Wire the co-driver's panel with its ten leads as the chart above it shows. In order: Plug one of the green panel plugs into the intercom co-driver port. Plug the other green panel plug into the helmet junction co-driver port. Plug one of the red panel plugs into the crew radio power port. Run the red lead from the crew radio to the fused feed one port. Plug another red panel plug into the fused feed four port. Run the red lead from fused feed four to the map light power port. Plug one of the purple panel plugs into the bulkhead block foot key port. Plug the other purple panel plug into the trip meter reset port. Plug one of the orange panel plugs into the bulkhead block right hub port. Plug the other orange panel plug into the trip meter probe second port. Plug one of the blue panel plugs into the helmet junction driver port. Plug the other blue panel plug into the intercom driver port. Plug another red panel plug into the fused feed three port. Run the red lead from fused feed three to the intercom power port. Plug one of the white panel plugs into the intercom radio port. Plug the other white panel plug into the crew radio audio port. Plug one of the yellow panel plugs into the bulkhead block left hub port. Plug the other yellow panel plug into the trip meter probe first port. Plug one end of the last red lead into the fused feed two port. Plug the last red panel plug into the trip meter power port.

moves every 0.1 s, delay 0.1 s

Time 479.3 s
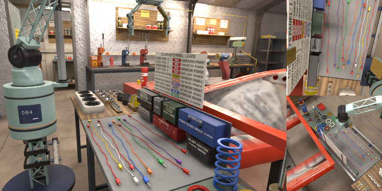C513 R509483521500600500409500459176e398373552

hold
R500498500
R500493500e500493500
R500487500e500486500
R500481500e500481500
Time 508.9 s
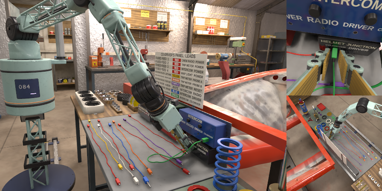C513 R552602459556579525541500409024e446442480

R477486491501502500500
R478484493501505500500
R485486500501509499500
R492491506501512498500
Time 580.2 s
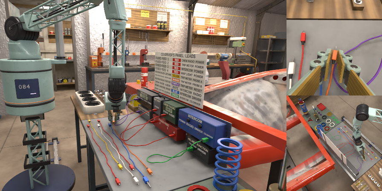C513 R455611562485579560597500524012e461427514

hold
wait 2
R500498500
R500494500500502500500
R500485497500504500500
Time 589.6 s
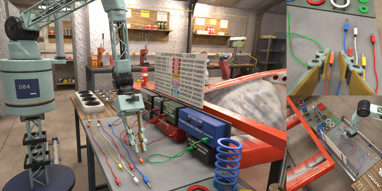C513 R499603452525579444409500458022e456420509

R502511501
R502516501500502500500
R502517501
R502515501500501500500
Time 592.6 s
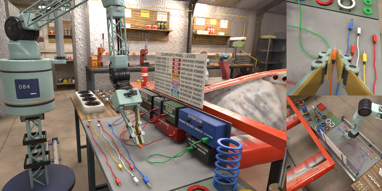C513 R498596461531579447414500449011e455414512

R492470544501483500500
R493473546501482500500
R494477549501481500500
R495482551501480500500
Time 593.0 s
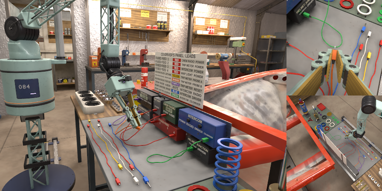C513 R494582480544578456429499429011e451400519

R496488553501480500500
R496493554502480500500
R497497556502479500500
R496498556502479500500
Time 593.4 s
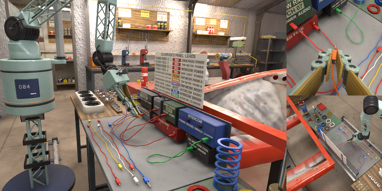C513 R492577503554578469452498412011e451393527

R496498557502479500500
R496498557502479500500
R493498556502480500500
R491498555502480500500
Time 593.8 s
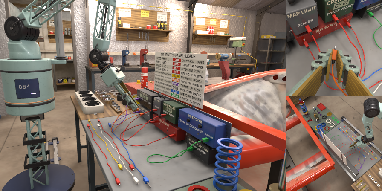C513 R489576531560579487482498402011e453392537

R487496554503479500500
R485495553503479500500
R484497550503479500500
R488501547502479500500
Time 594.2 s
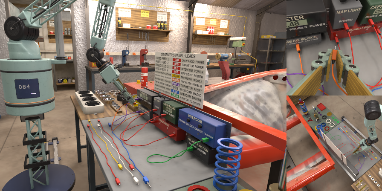C513 R483574553561579505511498401011e454391544

R497508540502481500500
R507513533502483500500
R518517525502485501500
R525517518502488500500
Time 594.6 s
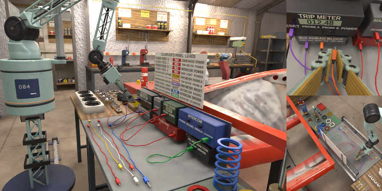C513 R485578568558579520534499406011e457395548

R525512513502492500500
R521506509501496500500
R514502505500498500500
R508501503
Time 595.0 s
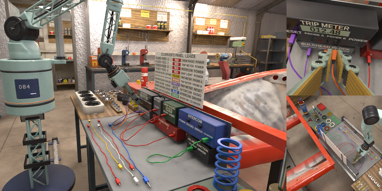C513 R494582573556579526542500409011e459397549

hold
hold
R500500500
hold
R501500500
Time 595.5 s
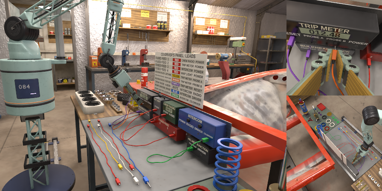C513 R495582573556579526542500409011e459398549

R502500501
R504501502
R506500503
R508500504
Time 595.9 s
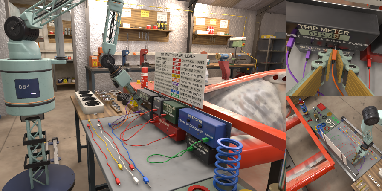C513 R496582574556579526542500409011e459398550

R510500505
R512500505
R512500505
R510500504
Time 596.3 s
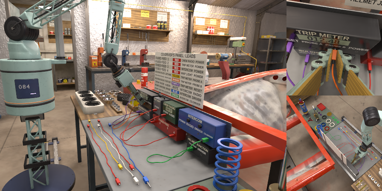C513 R499582575555580525542500409011e459396553

R509500504
R506500502
hold
hold
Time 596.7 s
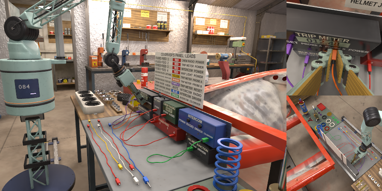C513 R500582576554580525542500409011e459396554

R504500501501500498510
R502500501501500498511
hold
hold
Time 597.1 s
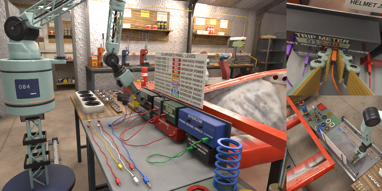C513 R501582576555579525542500409022e459397554

hold
R500500499
R498497498
R495493497
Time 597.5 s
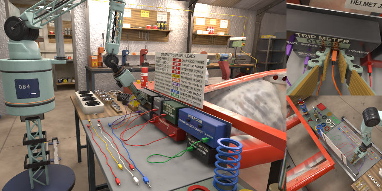C513 R500582576556579526542500409022e459397553

R490487493500501500500
R488483488500503500503
R488484478500506500503
R490489469500508500503
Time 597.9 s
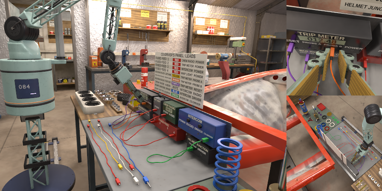C513 R495575570557579523537500407024e455391549

R496496458500511500500
R500502452500514500500
R502507448500515500500
R503509445499516500500
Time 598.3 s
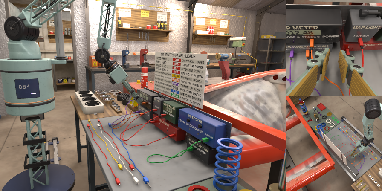C513 R495575550560579513519501402025e452391537

R504509444499516500500
R504510446499516500500
R503510445499517500500
R503509445498517501500
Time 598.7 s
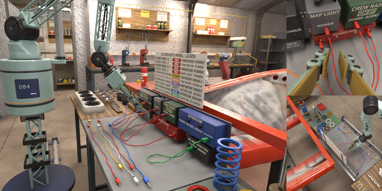C513 R496579529562579501500502400025e451394527

R504509445498517501500
R504509446498517500500
R504510446498517500500
R504509445498517500500
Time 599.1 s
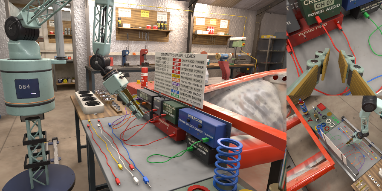C513 R497583505560579487477502403025e449397516

R504509445498517501500
R503509446498517501500
R503509446498517501500
R504509445498517500500
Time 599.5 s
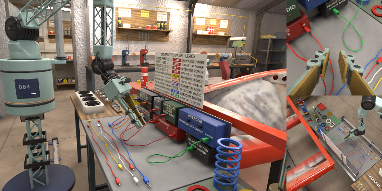C513 R499587481555579474455502411025e447401508

R504509446498517500500
R504509446498517501500
R504508446498517501500
R503509446498517500500
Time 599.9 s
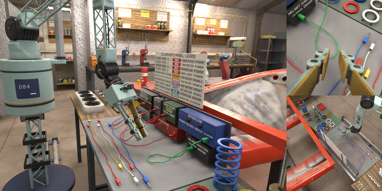C513 R501591455546580460433501426025e445408498

R503509446498517500500
R504509447498516500500
R504511451498516501500
R504513457498515501500
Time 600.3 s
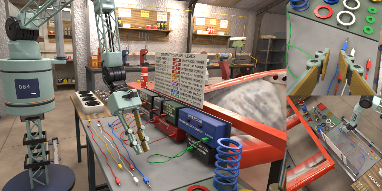C513 R502595434537579452419501441025e444413493

R505515467498512500500
R504515476498510500500
R503512487498507500500
R502509495
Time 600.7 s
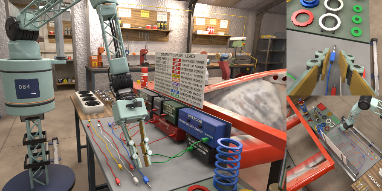C513 R503602420527580446410500456025e446424489

R501505499
R501502500
R501500501500501500500
R500500500
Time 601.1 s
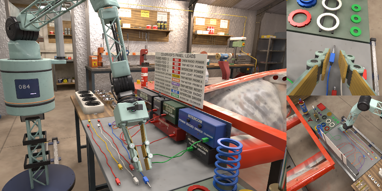C513 R504603420526579445410500457025e447425489

R500500500500500500500
hold
hold
R501505500500501500500
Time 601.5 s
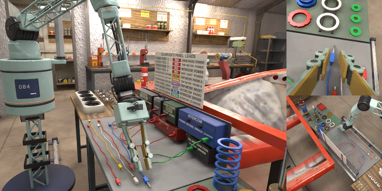C513 R504603420526579445410500457025e447425489

R502511501500503500500
R503516501500503500500
R503517501499503500500
R501515501
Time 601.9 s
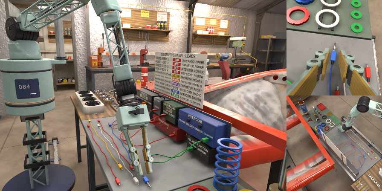C513 R504608420524579444408500460025e449429489

R500511501
R500504500500500499500
hold
hold
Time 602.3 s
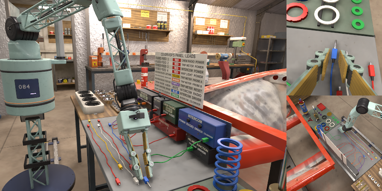C513 R504612420524579443408500462025e450434490

R500500500500500500475
hold
hold
hold
hold
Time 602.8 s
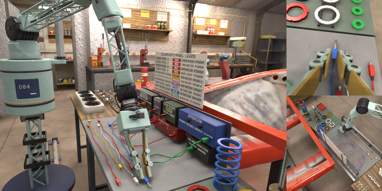C513 R504612420524579443408500461013e450434490

hold
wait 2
R499499502
R498498505
R497493507500498500500
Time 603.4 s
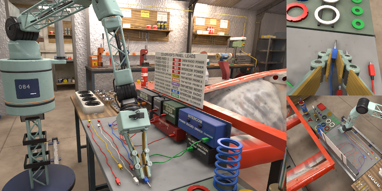C513 R504611421524579443408500461013e450433490

R497487509500497500500
R495479511500494500500
R495474514501490501500
R497472516501486501500
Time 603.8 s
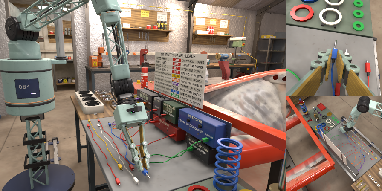C513 R503603426530578445412500453013e448424491

R501474517501484501500
R508478515501482500500
R514482513502481500500
R518486510502480500500
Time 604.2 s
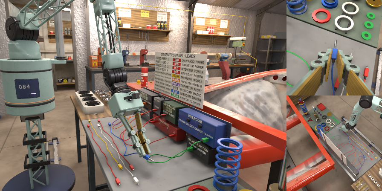C513 R505593433541579454426499432013e443413490

R522488508502480499500
R523489507502480499500
R523489507501479499500
R522489507501480499500
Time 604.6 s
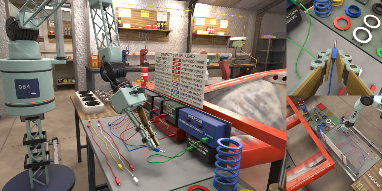C513 R514588436551579466445498416013e440410488

R521490507502481498500
R520490506502482498500
R518491506501483499500
R518491506501483499500
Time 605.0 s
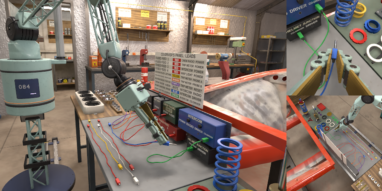C513 R523583440559579482472499404013e436409484

R518491505501484499500
R517491505501484499500
R518491506501484499500
R518492506501484499500
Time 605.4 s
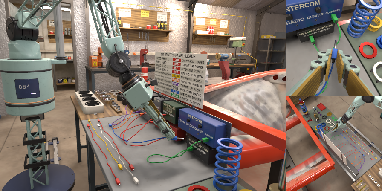C513 R530580442561579495492499400013e434409482

R519493506501484499500
R521494506501483499500
R521500506501482499500
R520510506501483499500
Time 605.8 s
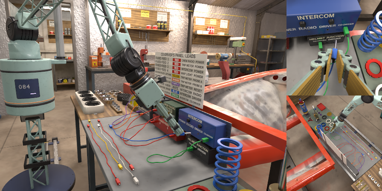C513 R540578445559580512520500402013e435415479

R518520504501486498500
R515531502500489498500
R512537498500492498500
R509538494500495498500
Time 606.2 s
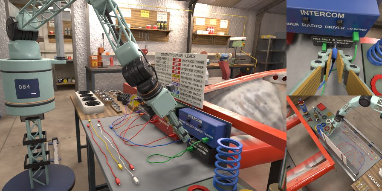C513 R545587447556580523537501407013e438427476

R508535491500497498500
R507528490499498498500
R507520491
R505512493
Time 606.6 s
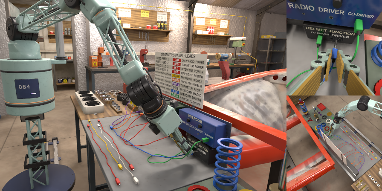C513 R549602443555579527543501409013e440448471

R504506495
hold
R501501499
hold
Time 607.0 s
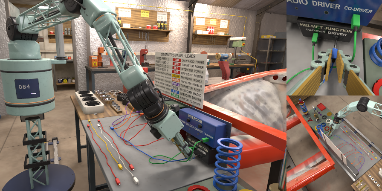C513 R550603442556579526542500409013e441450471

hold
R502500500
R503500501
R505500502
R508500503
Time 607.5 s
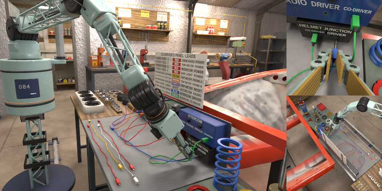C513 R551603442556579526542500409013e441451472

R511500505
R513501506
R516500507
R518499508
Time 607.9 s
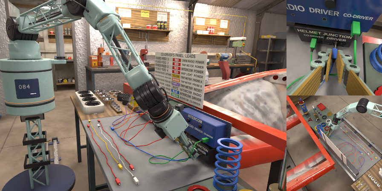C513 R555604444555579526542501409013e443453474

R517500508
R516500507
R512501505
hold
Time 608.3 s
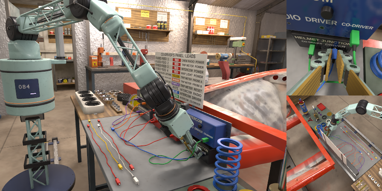C513 R559603446554580526542501409013e445455476

hold
R504500501501499499510
R501500500501500498511
hold
